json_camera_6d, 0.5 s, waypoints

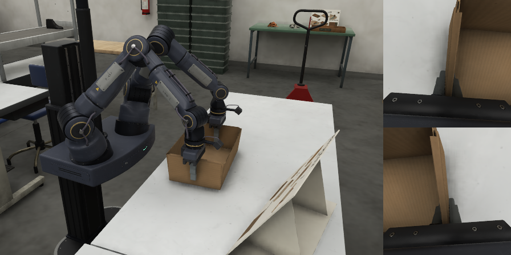R 9 172 1176, -1 91 41, -32 39 -86, 7. L 111 52 1449, -1 91 40, -32 38 -87, 7. Base. Camera 684, 1 -91 -41
{"right": {"position": [0.009, 0.172, 1.176], "rotation": [0.947, 0.141, -0.290, -0.322, 0.388, -0.864], "gripper": 0.007}, "left": {"position": [0.111, 0.052, 1.449], "rotation": [0.948, 0.138, -0.288, -0.319, 0.379, -0.869], "gripper": 0.007}, "base": [0.000, 0.000, 0.000]}

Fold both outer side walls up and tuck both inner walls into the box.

{"right": {"position": [0.007, 0.191, 1.184], "rotation": [0.946, 0.141, -0.292, -0.324, 0.387, -0.863], "gripper": 0.007}, "left": {"position": [0.110, 0.069, 1.458], "rotation": [0.947, 0.140, -0.289, -0.321, 0.384, -0.866], "gripper": 0.007}, "base": [0.000, 0.000, 0.000]}
